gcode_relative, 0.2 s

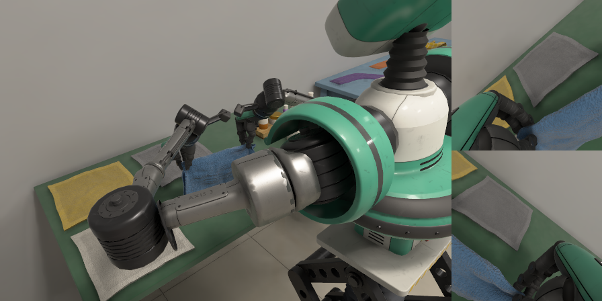R 461 -10 168, 0 -1 -100, 100 -7 0, 0, tips 18 33 124, 24 48 125, 6 46 125, -10 43 56, -22 42 51. L 476 207 167, 0 0 -100, -100 8 0, 0, tips 18 -46 121, 24 -60 126, 6 -56 123, -10 -43 56, -22 -42 51. Base. Camera -212 577 694, 68 -51 -53, -62 -78 -4

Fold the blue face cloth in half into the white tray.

G4 P0
